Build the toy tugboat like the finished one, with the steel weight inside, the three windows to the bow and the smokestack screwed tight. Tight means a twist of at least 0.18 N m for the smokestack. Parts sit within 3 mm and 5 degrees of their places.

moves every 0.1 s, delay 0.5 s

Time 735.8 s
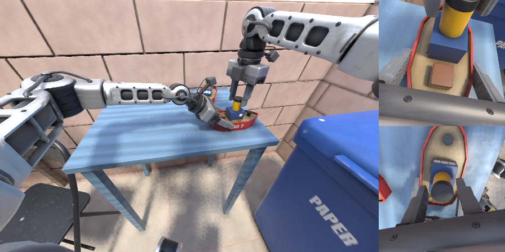C539 R544556350500600500550500414044e573511285 L538574349583555513515501401088e426533317 E515539

R500500500500444500500
R500500500500444500500
R500500500501443500500
R500500500500443500500
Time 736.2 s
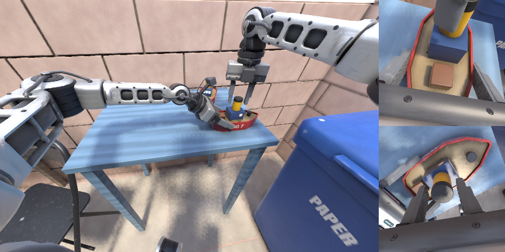C539 R544556350500600499599500489044e573513286 L538574349583555513515501401088e426533317 E515539

R500500500500444500500
R500500500500444500500
R500500500500444500500
R500500500500444500500
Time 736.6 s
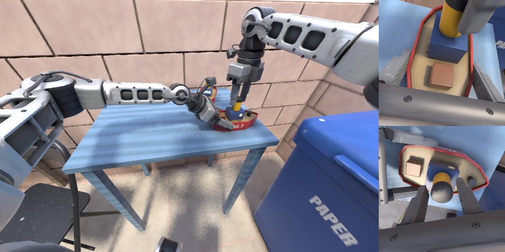C539 R544556350500600500576500566044e573514286 L538574349583555513515500401088e426533317 E515539

R500500500500444500500
R500500500500443500500
R500500500500443500500
R500500500500444500500
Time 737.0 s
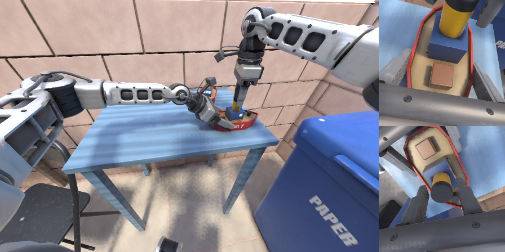C539 R544556350500600500502500600044e574515286 L538574349583555513515501401088e426533317 E515539

R500500500500444500500
R500500500500446500500
R500500500500455500500
R500500500500467500500
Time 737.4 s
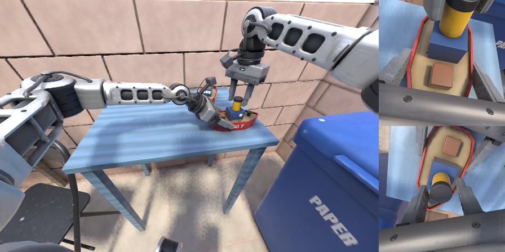C539 R544556350500600501428500569044e574516286 L538574349583555513515500401088e426533317 E515539

R500500500500482499500
hold
hold
hold
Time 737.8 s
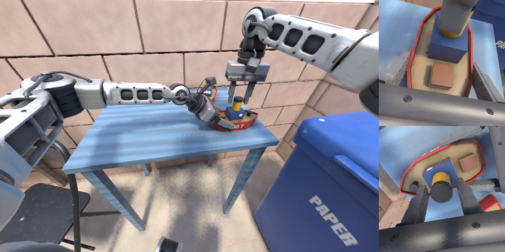C539 R544556350500600500400500497044e574516286 L538574349583555513515501401088e426533317 E515539

R500500500500512500483
R500500500500525501500
R500500500500539501500
R500500500500550500500e499495499
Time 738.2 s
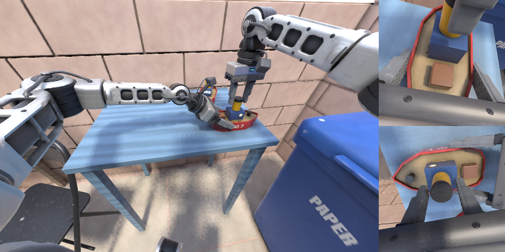C539 R544556350500600500403500475044e574517286 L538574349583555513515501401088e426533317 E515539

R500500500500555500500
R500500500500556500496
R499500500500556500500
R499500500500557500500
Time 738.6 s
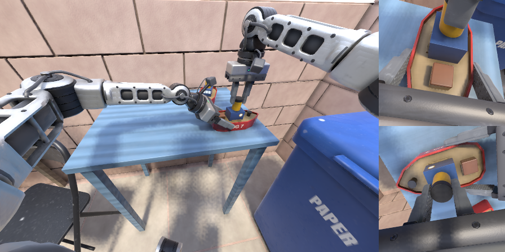C539 R544556350500600500400500492030e574516286 L538574349583555513515501401088e426533317 E515539

R499500500500557500500
R499500500500556500500
R499500500500556500500
R499500500500556500500
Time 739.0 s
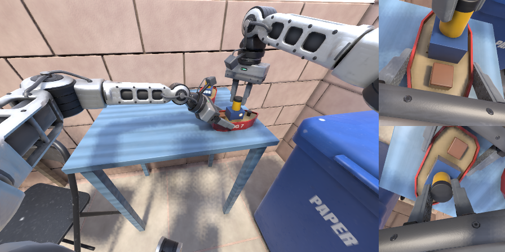C539 R542555350500600500422500563030e572514285 L536573349583555513515500401088e424533316 E515539

R499500500500556500500
R499500500500557500500
R499500500500557500500
R499500500501556500500
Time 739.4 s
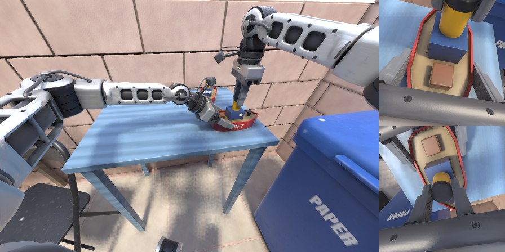C539 R542555350500600500504500600030e571514285 L536573349583555513515500401088e424533316 E515539

R500500501501556500500
R500500501500556500500
R500500501500557500500
R500500500500557500500
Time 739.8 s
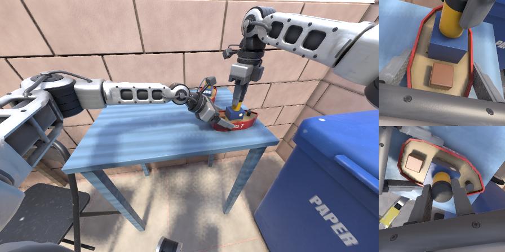C539 R542556350500600500577500564030e571513285 L536573349583555513515500401088e424533316 E515539

R500500500500556500500e500494498
R500500500500556500500
R500500500500557500500
R500500500500557500500
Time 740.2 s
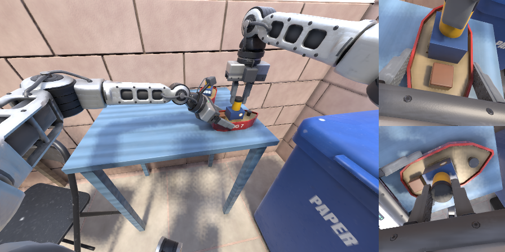C539 R542556350500600500599500487030e571512285 L536573349583555513516500401088e424533316 E515539

R500500500500556500500
R500500500500556500500
R500500500500557500500
R500500500500555500500
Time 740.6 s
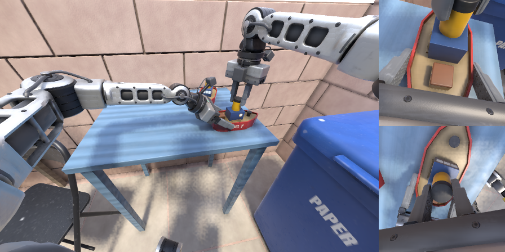C539 R544557350500600500557500418030e573511285 L538574349583555513515500401088e426533317 E515539

R500500500500545500500
R500500500500531500514
R500500500500506500500
R500500500500483500500
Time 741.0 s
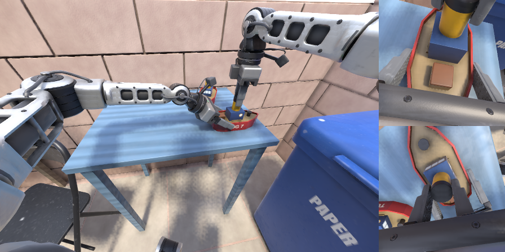C539 R544557350500600500478500402030e573510285 L538574349583555513515501401088e426533317 E515539

R500501500500463500500
R500500500500451500500
R500500500500446500500
R500500500500445500500
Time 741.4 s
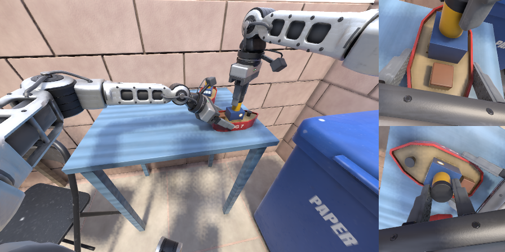C539 R544557350500600500430500429043e573509284 L538574349583555513515501401088e426533317 E515539

R501500500500445500500
R501500500500445500500
R500500500500444500500
R500500500500444500500
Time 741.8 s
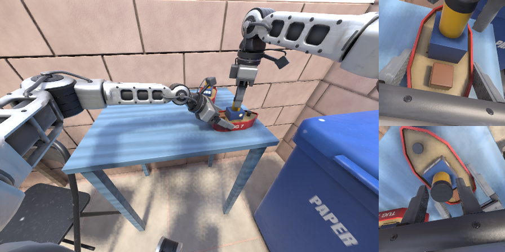C539 R544557350500600500479500402044e573510285 L538574349583555513515501401088e426533317 E515539

R499500500500445500500
R500500500501445500500
R500500500501445500500
R500500500500445500500
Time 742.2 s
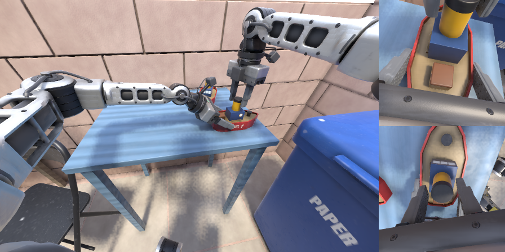C539 R544557350500600500548500412044e573512285 L538574349583555513515501401088e426533317 E515539

R500500500500445500500
R500500500500445500500
R501500500500445500500
R500500500500446500500
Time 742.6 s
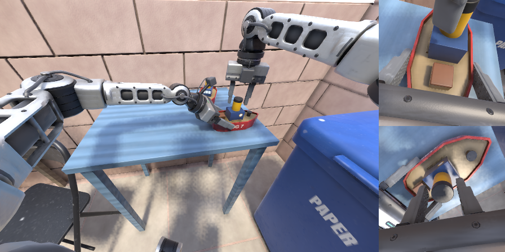C539 R544557350500600500597500475044e573513285 L538574349583555513515500401088e426533317 E515539

R500500500500456500500
R500500500500470500481
R500500500500494500500
R500500500500518500500
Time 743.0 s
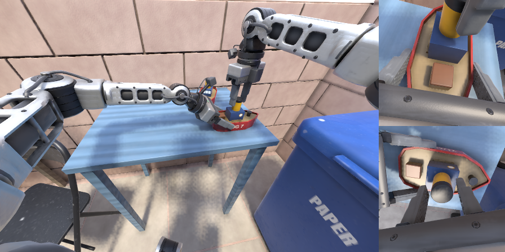C539 R544557350500600500579500561044e574514286 L538574349583555513515500401088e426533317 E515539

R500500500500538500500
R500500500500550500500
R500500500500555500493e499494499
R500500500500557500504
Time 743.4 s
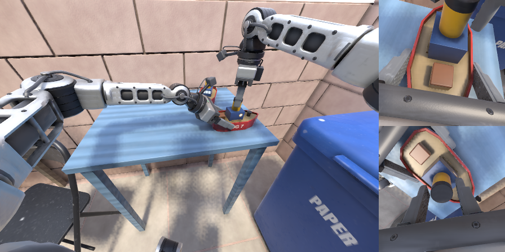C539 R544557350500600500536500593030e574515286 L538574349583555513515500401088e426533317 E515539

R500500500500557500500
R500500500500557500500
R500500500500556500500
R499500500500556500500
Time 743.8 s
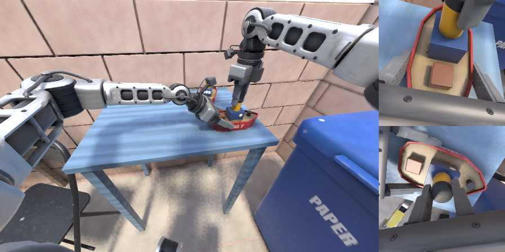C539 R544557350500600500581500558029e574514286 L538574349583555513515500401088e426533317 E515539

R499500500500557500500
R499500500500557500500
R499500500500557500500
R500500500500557500500
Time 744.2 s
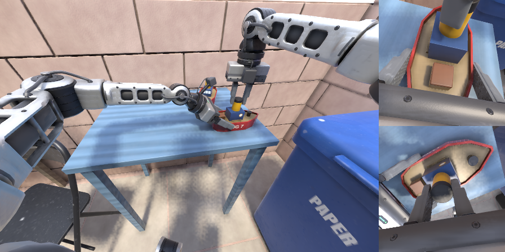C539 R544557350500600500599500489029e573513285 L538574349583555513515501401088e426533317 E515539

R500501501500558500500
R500501501500559500500
R498501501500559501500
R500501501500556500500
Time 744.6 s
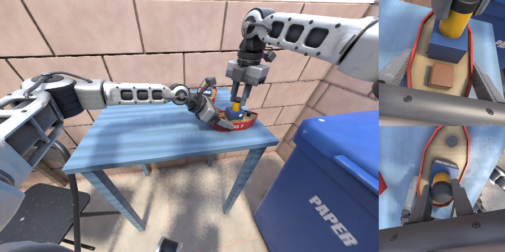C539 R544557350500600500552500414030e573512285 L538574349583555512514500401088e426534317 E515539

R501500501500542500500
R501500500500527500500
R501500500500514500500
hold
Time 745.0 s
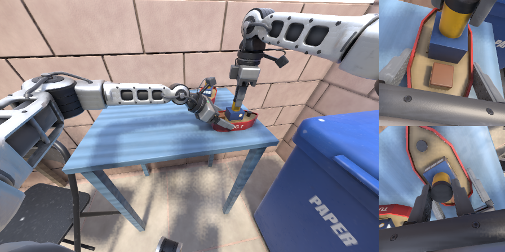C539 R544557350500600500472500404030e573510285 L538574349583555512514500401088e426534317 E515539

hold
R500500501500501500520
hold
hold
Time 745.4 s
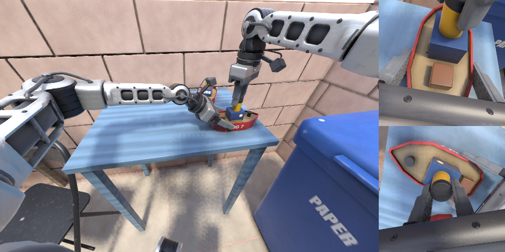C539 R544557350500600500428500430030e573510285 L538574349583555512514500401088e426534317 E515539

hold
hold
hold
hold
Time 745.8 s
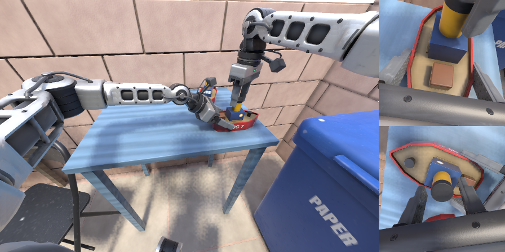C539 R544557351500600500427500432050e573510285 L538574349583555513515500401088e426534317 E515539

hold
R500500499
hold
R500500500
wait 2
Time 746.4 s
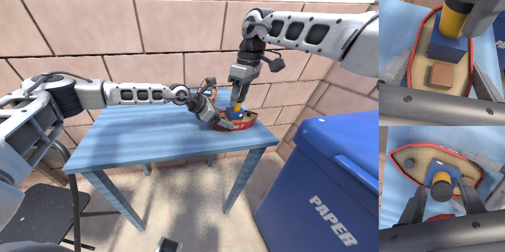C539 R544557350500600500426500432050e572510285 L538574349583555513515500401088e426533317 E515539

L500500500499500500522
hold
L500500500500500500500
hold
R500499500 L499499500
R500491500 L492495499
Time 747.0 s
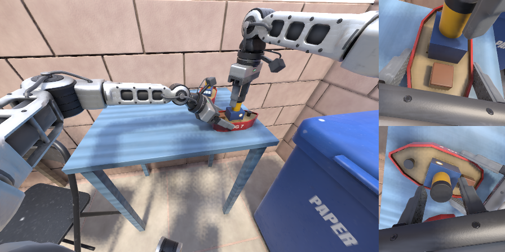C539 R544557350500600500427500432050e573510285 L538574349583554513515500401088e426533317 E515539

R500480498 L482488497
R500468492 L471477495
R501460485 L464468494
R502462473e516473482 L464461493
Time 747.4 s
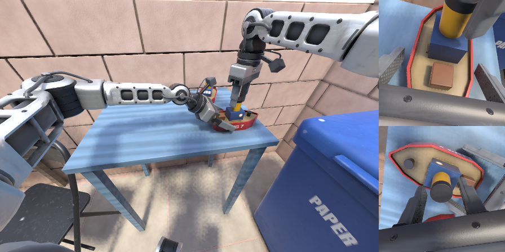C539 R544557350500600500427500432050e573510285 L538574349583555513515500401110e426534317 E515539

R503471464e524468474 L469458494
R504480466e521471474 L477464496
R503487474e513478480 L484474497
R501494487 L491487499
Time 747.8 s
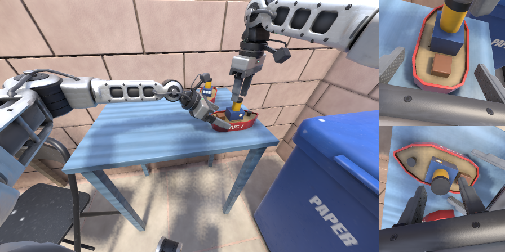C539 R544549349500600500427500432050e572506283 L531569348583555513515500401110e419532315 E515539

L497496500
R500501500
L501500500
hold
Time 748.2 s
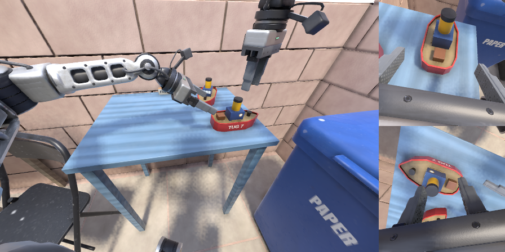C539 R545536336500600500427500432050e580494274 L518552346583554513515500401110e407526308 E515539

R500500500
hold
hold
hold
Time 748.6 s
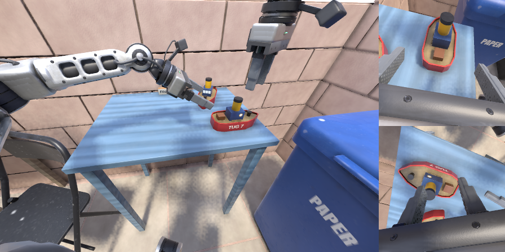C539 R545534333500600500426500432050e581491271 L515549346583555513515500401110e405526307 E515539

hold
hold
hold
hold
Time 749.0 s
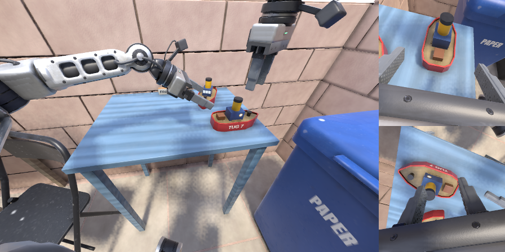C539 R545534333500600500427500432050e581491271 L515549346583555513515500401110e405526307 E515539

hold
hold
hold
hold
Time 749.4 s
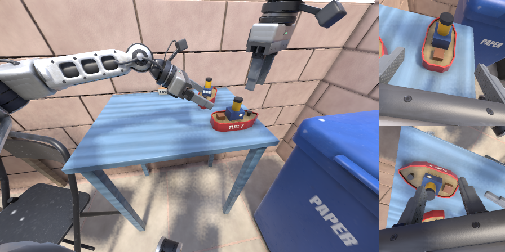C539 R545534333500600500427500432050e581491271 L515549346583555513515500401110e405526307 E515539

done
